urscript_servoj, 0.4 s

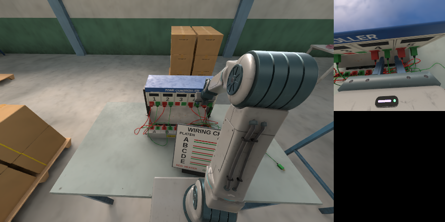R joints 8 14 -1 116 12 21 -17, 586 -68 274, 50 -1 -87, -3 -100 0, 29. Torso joints 603. Base. Camera 4 152 767, 71 1 -70, 1 -100 0
servoj([0.1398, 0.2419, -0.0203, 2.0256, 0.2055, 0.3647, -0.2999])
rq_move(188)
set_torso([0.603])
set_base([0.000, 0.000, 0.0000])

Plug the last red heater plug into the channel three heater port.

servoj([0.3898, 0.2617, 0.0174, 2.0427, 0.4014, 0.3750, -0.5134])
rq_move(179)
set_base([0.000, 0.000, -0.0001])
